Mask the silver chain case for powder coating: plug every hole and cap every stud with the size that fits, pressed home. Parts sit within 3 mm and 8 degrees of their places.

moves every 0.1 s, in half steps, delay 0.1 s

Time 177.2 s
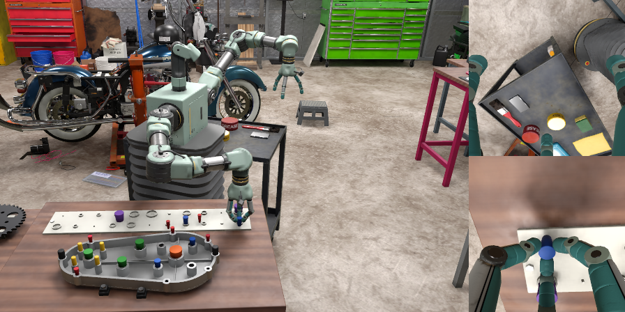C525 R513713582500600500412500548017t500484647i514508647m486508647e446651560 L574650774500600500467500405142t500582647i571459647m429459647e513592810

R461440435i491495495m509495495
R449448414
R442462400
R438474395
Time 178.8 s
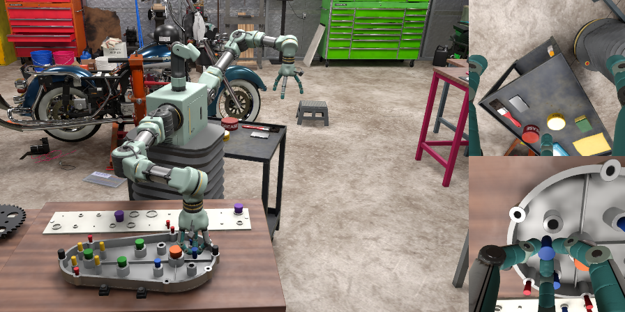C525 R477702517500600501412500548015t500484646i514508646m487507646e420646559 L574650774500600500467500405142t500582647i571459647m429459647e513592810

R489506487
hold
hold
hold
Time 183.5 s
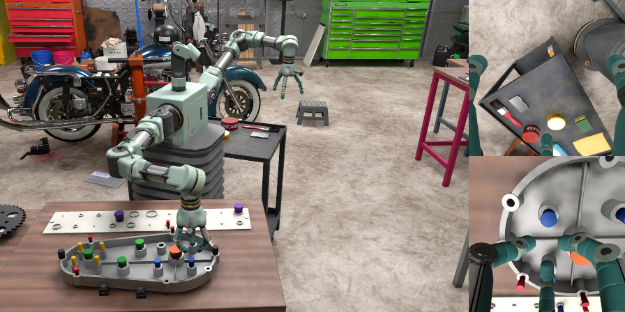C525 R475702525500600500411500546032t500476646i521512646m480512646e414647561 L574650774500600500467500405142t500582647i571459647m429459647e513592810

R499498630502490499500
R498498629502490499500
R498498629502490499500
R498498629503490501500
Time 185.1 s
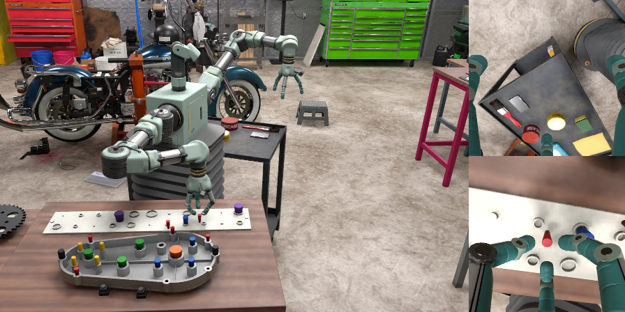C525 R476711589501600500404501529033t500475646i521512646m479512646e411648561 L574650774500600500467500405142t500582647i571459647m429459647e513592810

R498500501t500503500i497498500m503498500
R499512498t500504500i496498500m504498500
R499524498t500504500i496498500m504498500
R497528497t500504500i496498500m504498500
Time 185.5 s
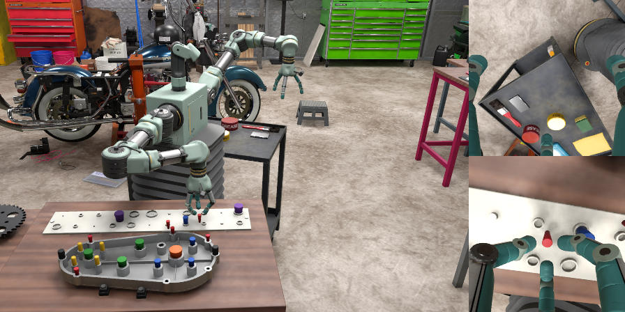C525 R476711589500600500404500529029t500478646i519511647m481511647e411648561 L574650774500600500467500405142t500582647i571459647m429459647e513592810

R497522499t500504500i496498500m504498500
R498512501t500504500i496498500m504498500
Rt500504500i496497500m504498500
Rt500504500i496497500m504497500
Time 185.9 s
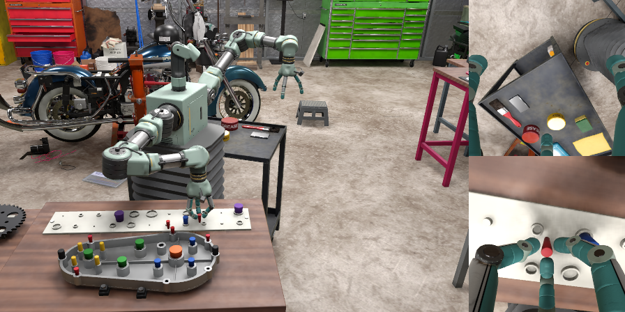C525 R476716589500600500404500529019t500483646i515509647m485509647e411649561 L574650774500600500467500405142t500582647i571459647m429459647e513592810

R498496501t500504500i496497500m504497500
R498486501t500504500i495498500m504497500
R499472496t500501500i498499499m502499499
R501450480t500504498i494497496m506497496
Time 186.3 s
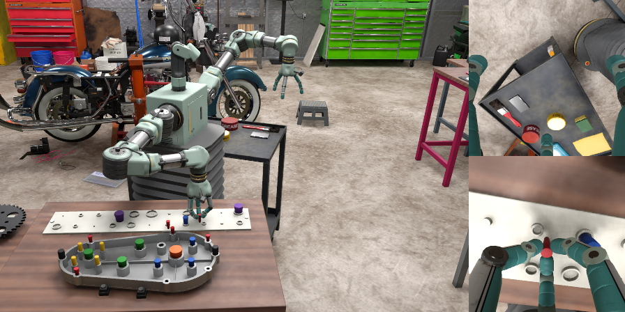C525 R476715589500600500404500529011t500486647i512506647m488507647e411649561 L574650774500600500467500405142t500582647i571459647m429459647e513592810

R504436460t500506496i491495494m509495494
R510432430i492495495
R515438407t500505497m508496496
R516450387
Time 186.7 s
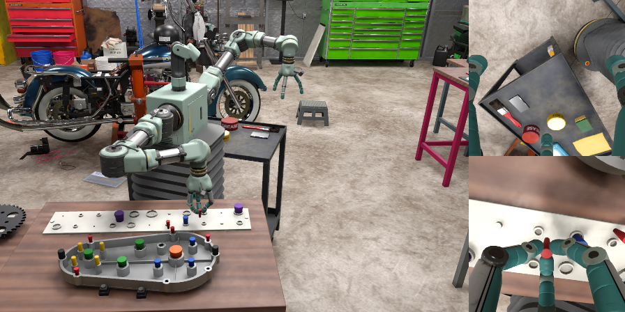C525 R477706583501600500404500529009t500487646i511506646m489506646e409648562 L574650774500600500467500405142t500582647i571459647m429459647e513592810

R518462380
R518472376
R520480375
R520488375
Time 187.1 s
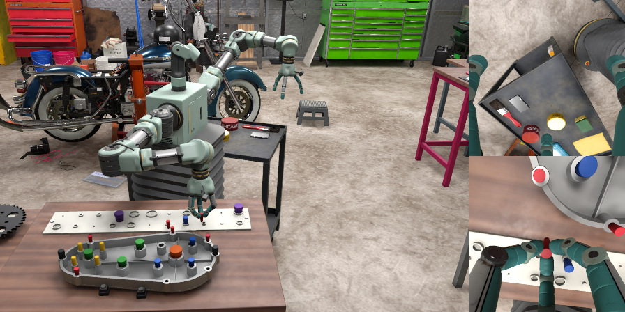C525 R480699563501600501404500529009t500487646i511506646m489506646e409647562 L574650774500600500467500405142t500582647i571459647m429459647e513592810

R518494376
R518496376498500501500
R518496374
R520498375
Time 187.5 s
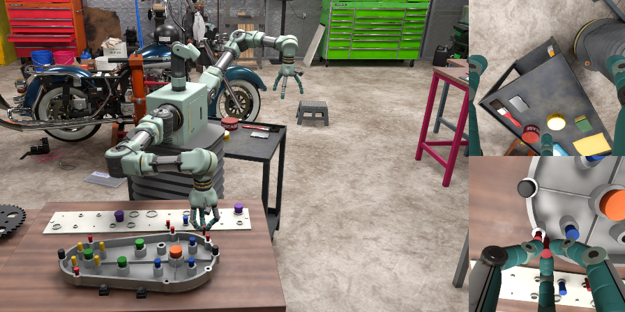C525 R483698541500600501404500529009t500487646i511506646m489506646e416647560 L574650774500600500467500405142t500582647i571459647m429459647e513592810

R521502377e583492493 Le505500496
R519510389
R515514403
R508522435
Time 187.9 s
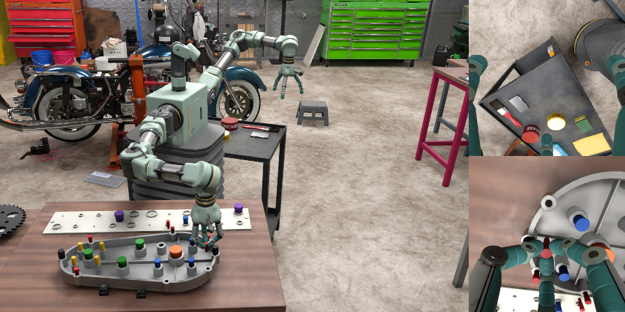C525 R487699519500600501404500529009t500487646i511506646m489506646e429647559 L574650774500600500467500405142t500582647i571459647m429459647e513592810

R504524464
R500518489
hold
hold
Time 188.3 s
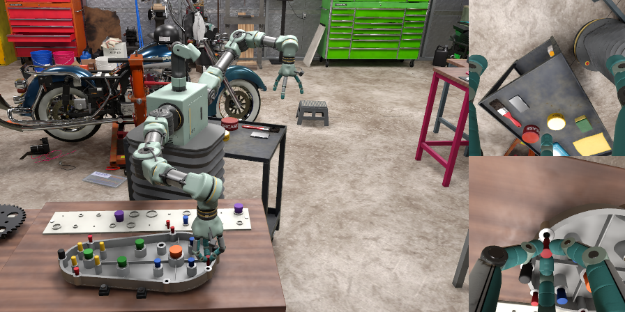C525 R488703510500600501404500529009t500487646i511506646m489506646e437647559 L574650774500600500467500405142t500582647i571459647m429459647e513592810

hold
hold
R499502503
R500508504
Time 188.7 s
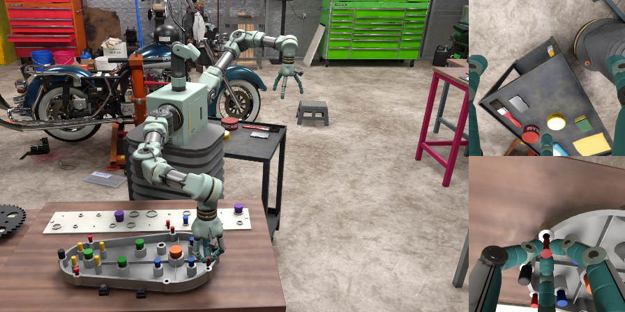C525 R488703510500600500404500529009t500487646i511506646m489506646e437647559 L574650774500600500467500405142t500582647i571459647m429459647e513592810

R500516504
R497518503
R497512503
R499504503
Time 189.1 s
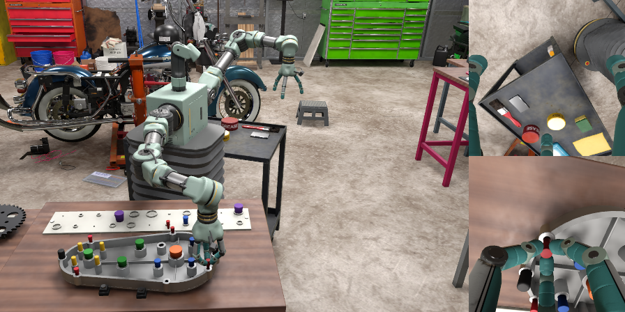C525 R488706510500600500404500529009t500487646i511506646m489506646e437648559 L574650774500600500467500405142t500582647i571459647m429459647e513592810

Ri493497496m507495496
hold
hold
R497508503t500508496i490494494m510494494
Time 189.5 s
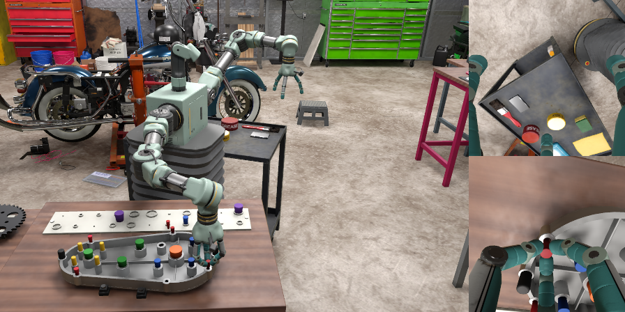C525 R488707510500600500404500529009t500487646i511506646m489506646e437649559 L574650774500600500467500405142t500582647i571459647m429459647e513592810

R497518503t500516492i481489488m520489487
R496524501t500524485i471484477m529483476
R499522503i471484477m529483476
R499534503
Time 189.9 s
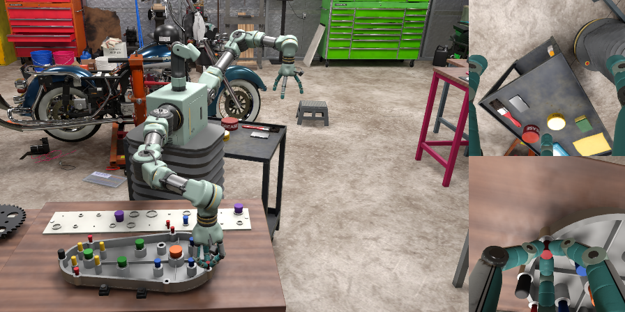C525 R488709510501600500404501529007t500488645i510505645m490506645e436650559 L574650774500600500467500405142t500582647i571459647m429459647e513592810

R499546503m528483477
R498548501i471484477m529484477
R496540501
R498516501
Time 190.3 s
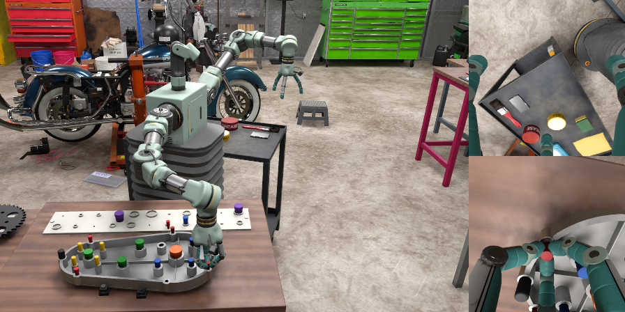C525 R488710511502600498404502529006t500489644i510505644m491505644e437651559 L573650775500600500467500406142t500582647i571459647m429459647e513592810

R497492499
R498488501
hold
hold
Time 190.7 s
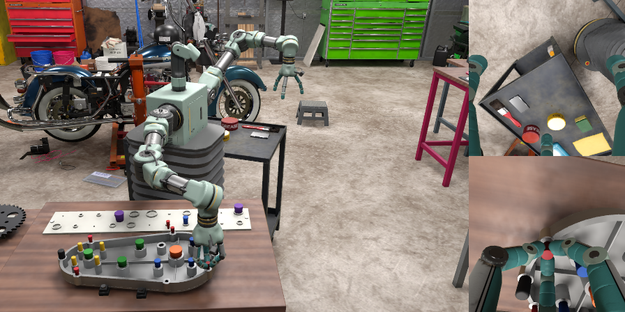C525 R489709510500600500404500529007t500489644i510506645m491507645e437650559 L574650773500600500467500406142t500582647i571459647m429459647e513592809

hold
hold
R497496503t500517490i477487483m523486483
Rt500506497i491495495m508495495
Rt500499500i501500500m499500500
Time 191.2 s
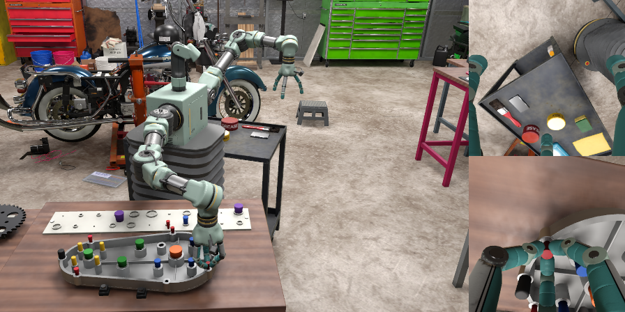C525 R488709510500600500404500529007t500489645i510505645m491506645e437650559 L574650774500600500467500405142t500582647i571459647m429459647e513592810

R498492505t500498500i502501500m499501500
R496478512t500497500i502502500m498502500
R491464522t500497500i503502500m497502500
R481458552t500487500i511508500m488507501
